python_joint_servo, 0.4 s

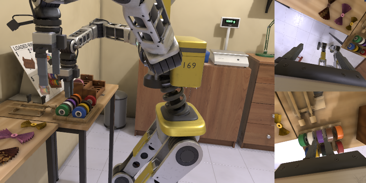R joints 94 38 -103 112 -91 79 -96, 393 -126 89, 0 0 -100, -18 -98 0, 26. L joints -28 132 43 117 125 -80 48, 363 233 269, 0 0 -100, 0 -100 0, 110. Torso joints 365. Base. Camera 160 914 458, -6 -95 -31, -100 4 6
right.servo_j([1.648, 0.667, -1.803, 1.962, -1.583, 1.381, -1.673])
right.gripper.move(0.026)
left.servo_j([-0.490, 2.296, 0.745, 2.035, 2.185, -1.399, 0.846])
left.gripper.move(0.110)
torso.move(0.365)
base.move(0.000, 0.000, 0.000)

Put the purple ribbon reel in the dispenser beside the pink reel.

right.servo_j([1.628, 0.668, -1.814, 1.959, -1.608, 1.364, -1.675])
